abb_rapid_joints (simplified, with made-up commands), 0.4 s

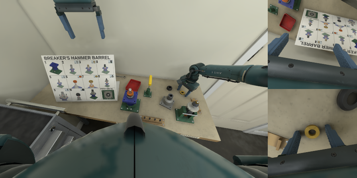R joints 86 46 -118 70 -82 60 -97, 526 -358 14, 0 -2 -100, 86 51 -1, 60. L joints 130 30 -113 77 -57 97 -138, 499 185 407, 0 0 -100, 0 100 0, 110. Torso joints 401. Base. Head 0 50. Camera 106 0 544, 64 0 -77, 0 -100 0
T_ROB_R: MoveAbsJ [86.0,45.6,-118.4,70.2,-82.3,60.0,-96.9], v10, fine, tool0;
T_ROB_R: g_MoveTo 60.4;
T_ROB_L: MoveAbsJ [129.8,30.5,-112.7,77.3,-57.2,97.1,-137.9], v10, fine, tool0;
T_ROB_L: g_MoveTo 110.0;
Set_torso [400.7];
Set_base [0.0,0.0,0.0];
Set_head [0.3,49.9];

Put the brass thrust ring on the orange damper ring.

T_ROB_R: MoveAbsJ [85.9,45.8,-118.2,70.0,-82.0,60.0,-97.5], v10, fine, tool0;
T_ROB_R: g_MoveTo 19.0;
Set_head [0.2,49.8];
